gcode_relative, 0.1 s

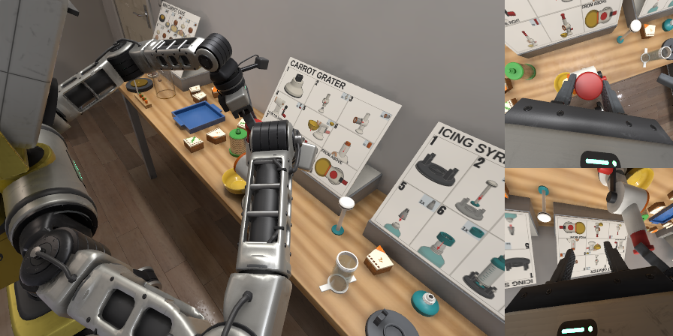R 497 -234 1151, 61 35 -71, -50 87 0, 54. L 517 -73 1147, 37 -21 -91, -50 -86 0, 46. Base. Camera 132 -565 1558, 45 59 -67, 79 -61 0

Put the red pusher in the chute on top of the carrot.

T2 G91 G1 X0.0 Y0.0 Z0.0 A0.0 B0.0 C0.0 S67.9
